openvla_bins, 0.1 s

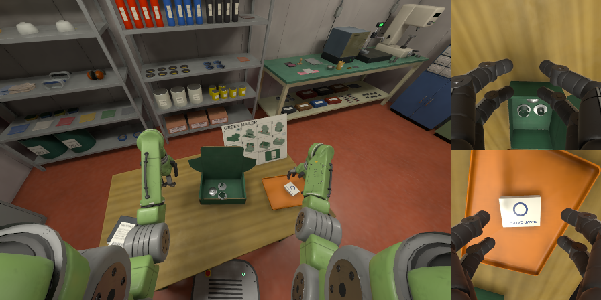R 392 179 807, 0 66 75, 50 65 -57, 80, tips 18 -48 147, 18 48 147, -18 48 147, -18 -48 147. L -254 135 703, 0 65 76, -1 -76 65, 29, tips 18 23 147, 18 -22 147, -18 -22 147, -18 22 146. Base. Camera 820, 0 -65 -76

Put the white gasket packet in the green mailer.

126 134 136 128 128 128 181 128 128 128 128 128 128 128 128 128 128 128 128 128 128 128 128 128 128 59 128 128 128 128 128 128 128 128 128 128 128 128 128 128 128
